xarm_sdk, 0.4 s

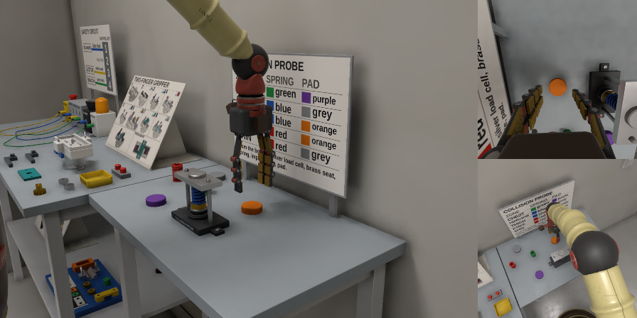R 726 143 78, 0 0 -100, -93 -37 0, 67. Camera 467 -797 422, 23 93 -28, 97 -24 -3
arm.set_servo_cartesian([726.2, 143.0, 78.1, 179.9, 0.2, -68.5])
arm.set_gripper_position(433)

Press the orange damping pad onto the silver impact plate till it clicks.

arm.set_servo_cartesian([726.2, 143.3, 67.9, 180.4, 0.1, -68.5])
